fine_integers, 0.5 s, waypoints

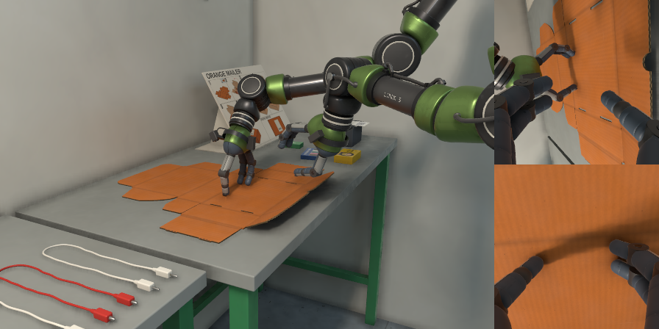R 602 16 19, 8 -1 -100, 0 -100 1, 72, tips 0 -45 145, 12 43 146, -12 45 145. L 435 41 118, 77 -28 -58, -54 21 -81, 52, tips 0 36 145, 12 -34 146, -12 -34 146. Base. Camera 39 954 387, 47 -84 -28, -87 -49 -1
60233,1590,1866,31327,40,1266,7223,0,-4546,14461,1152,4297,14649,-1151,4477,14485,43509,4077,11837,-13691,19743,-10116,5233,0,3554,14531,1151,-3389,14644,-1151,-3388,14644,0,0,0

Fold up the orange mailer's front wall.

59263,1275,-334,31142,64,1104,7098,0,-4333,14536,1151,4353,14653,-1151,4262,14678,39063,3416,4637,-13870,19527,-10170,5282,0,3535,14555,1151,-3420,14649,-1151,-3420,14649,-18,40,8
